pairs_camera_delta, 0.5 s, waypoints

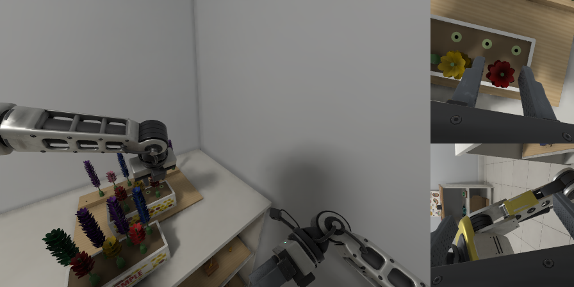R 84 301 305, -84 53 -10, 23 52 82, 110. L -198 115 469, -29 61 73, 80 -26 54, 40. Base. Camera 456, 0 -90 -44

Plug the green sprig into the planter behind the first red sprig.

R: rotation rx=+0.1 ry=-0.1 rz=+0.0 | L: position x=-36 y=-71 z=+48 rotation rx=+8.1 ry=-2.2 rz=+5.0 | base forward=+0 left=+0 turn_left=+0.0
